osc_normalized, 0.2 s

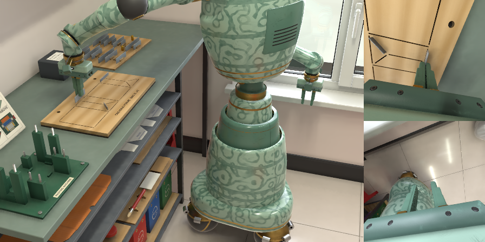R 3 -377 549, 1 1 -100, -87 -50 -1, 30. L 202 652 854, 2 -2 -100, 82 57 1, 1. Base. Camera -1242 1246 1652, 69 -50 -52, -59 -80 -2

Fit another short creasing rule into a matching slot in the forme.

[0.000, 0.000, 0.000, 0.000, 0.000, 0.000, 0.45, 0.000, 0.002, -0.031, 0.000, 0.000, 0.000, 1.00, 0.000, 0.000, 0.000]
